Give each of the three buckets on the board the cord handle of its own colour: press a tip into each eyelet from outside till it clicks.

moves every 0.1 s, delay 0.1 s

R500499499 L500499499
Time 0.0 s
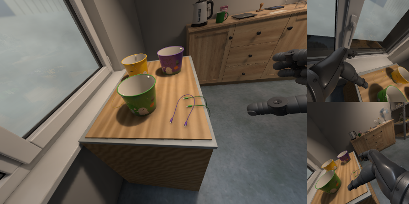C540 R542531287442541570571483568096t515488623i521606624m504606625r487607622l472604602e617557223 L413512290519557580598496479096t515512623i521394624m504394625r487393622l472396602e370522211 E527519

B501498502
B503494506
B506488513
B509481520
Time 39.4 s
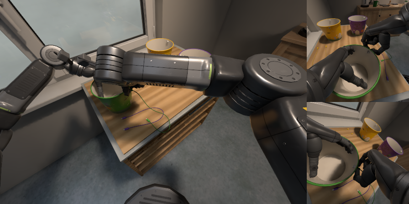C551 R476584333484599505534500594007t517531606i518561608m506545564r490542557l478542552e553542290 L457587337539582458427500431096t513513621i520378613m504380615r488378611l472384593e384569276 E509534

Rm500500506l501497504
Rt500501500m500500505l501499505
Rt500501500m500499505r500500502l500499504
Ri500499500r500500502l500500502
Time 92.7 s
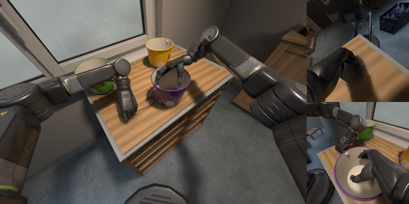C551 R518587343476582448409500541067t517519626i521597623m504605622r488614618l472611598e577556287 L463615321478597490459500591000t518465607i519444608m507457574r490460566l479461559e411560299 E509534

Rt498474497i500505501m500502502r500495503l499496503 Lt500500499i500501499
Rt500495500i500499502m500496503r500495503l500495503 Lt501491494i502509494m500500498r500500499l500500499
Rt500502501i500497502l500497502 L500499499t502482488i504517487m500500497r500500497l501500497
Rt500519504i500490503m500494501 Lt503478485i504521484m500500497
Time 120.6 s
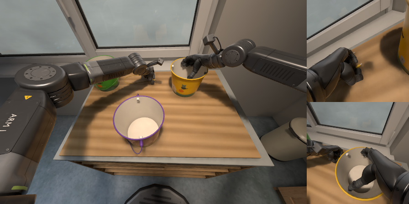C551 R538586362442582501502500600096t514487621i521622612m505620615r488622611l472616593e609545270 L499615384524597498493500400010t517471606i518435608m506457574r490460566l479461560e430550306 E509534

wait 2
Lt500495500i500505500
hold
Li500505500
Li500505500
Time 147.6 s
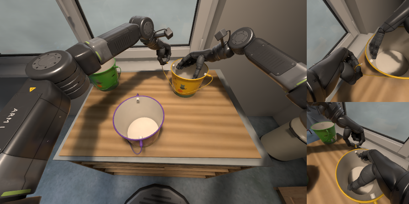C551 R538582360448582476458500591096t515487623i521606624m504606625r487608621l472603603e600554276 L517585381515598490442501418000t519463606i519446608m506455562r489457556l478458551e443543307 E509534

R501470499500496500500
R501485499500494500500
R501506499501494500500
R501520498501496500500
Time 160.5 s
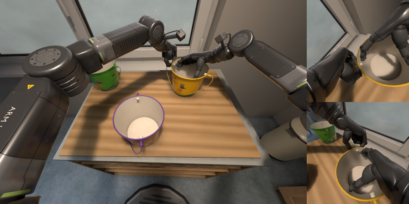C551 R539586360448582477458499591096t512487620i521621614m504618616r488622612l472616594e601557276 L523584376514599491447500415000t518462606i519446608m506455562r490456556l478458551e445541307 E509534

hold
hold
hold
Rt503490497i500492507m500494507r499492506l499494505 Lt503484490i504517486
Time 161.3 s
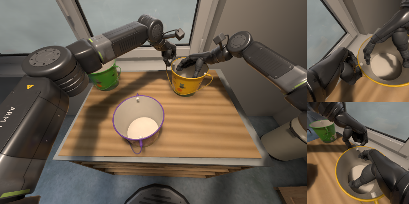C551 R538588359448582476458500591072t515512625i521595625m504602624r487608621l472605601e600557276 L523584376514599491447500415000t518464606i519445608m506455562r490456556l478458551e444540306 E509534

Rt501476498i500511499m500505501 Lt500502500i500498500
Rt500464499 Lt500506501i499493499m500501502r500501501l500501501
Rt500467498 Lt500507501i499491499m500501506r500502505l501502505
Rt499488497 L499499499t500504500i499494500m500501508r500501504l501501503
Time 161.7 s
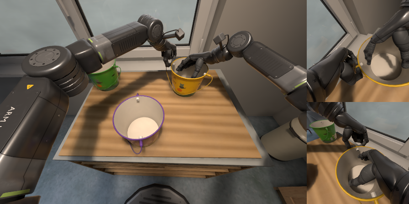C551 R538587359448582476458500591096t516491624i521605624m504606625r487607621l472605601e600557276 L523584376514599491447500415008t518470607i518438607m506456565r490458558l478459552e444540306 E509534

Lm500501507r500502506l501502505
Lm500500505l500500503
Lm500500503r500501504l500500503
Lm500499502l500500502
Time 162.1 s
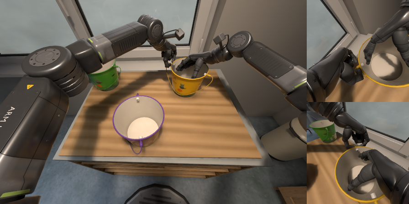C551 R538587359448582476458500591096t515488622i521606624m504607625r487607621l472605601e600557276 L523584376514599491447500415010t518471606i518436608m506457573r490460564l478460558e444540306 E509534

Lr500500502
Lm500500501
Ll501500501
hold
Ll501501501
R499496499 L499497498t499504500i499496500
R499490499 L499494499t499509501i499490499
R499481499 L497488500t499509500i499491500
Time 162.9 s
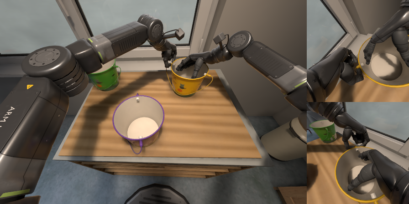C551 R538586359448582476458500591096t515488622i521606624m504607625r487607621l472605601e600556276 L523583376514599491447500415016t517475607i517431608m506457574r490460566l479461560e444540306 E509534

R500469498 L492479501
R502460497 L485471500
R507458492 L475464497
R515462485 L467462492
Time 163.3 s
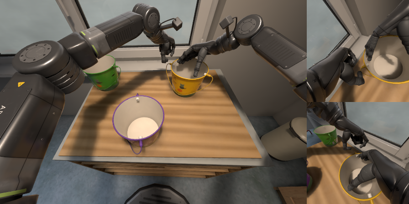C551 R539573358448582476458500591096t515488622i521606624m504607625r487607621l472605601e601550276 L517573376514599491447500415024t517481606i516426608m506457574r490460566l479461560e441536306 E509534

R527468476e523486483 L459460486e464481492
R535474470e530489476 L457461482
R540478467 L457462481
R537482469 L463466483
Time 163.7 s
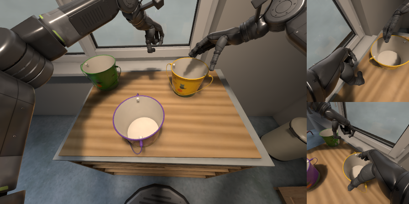C551 R552562348448582477459500591096t515488622i521606624m504607625r487607621l472605601e612546267 L501558371514599492447501415024t517481606i516426608m506457574r490460566l479461560e425529302 E509534

R528486476 L471474488
R518491484 L481483492
R508495492 L491493495
L496497498
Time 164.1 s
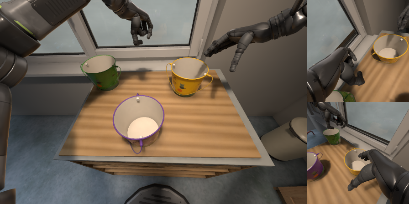C551 R561558341448582476459500591096t515488622i521606624m504607625r487607621l472605601e618546260 L492550368514599492447500415024t517481606i516426608m506457574r490460566l479461560e418526299 E509534

hold
hold
hold
hold
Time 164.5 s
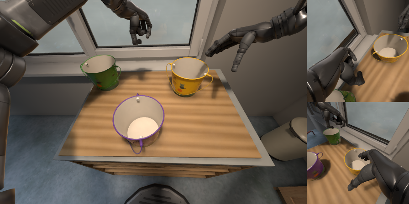C551 R561558341448582476458500591096t515488622i521606624m504607625r487607621l472605601e618545260 L492550367514599491447500415024t517481606i516426608m506457574r490460566l479461560e418526299 E509534

R499499499
hold
hold
hold
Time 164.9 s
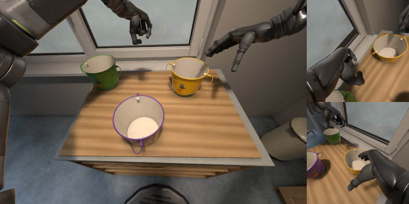C551 R561558341448582476458500591096t515488622i521606624m504607625r487607621l472605601e618545260 L492550368514599491447500415024t517481606i516426608m506457574r490460566l479461560e418526299 E509534

hold
hold
hold
hold
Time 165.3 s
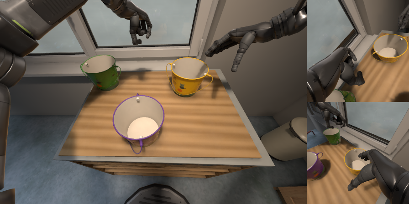C551 R561558341448582476458500591096t515488622i521606624m504607625r487607621l472605601e618545260 L492550368514599491447500415024t517481606i516426608m506457574r490460566l479461560e418526299 E509534

done
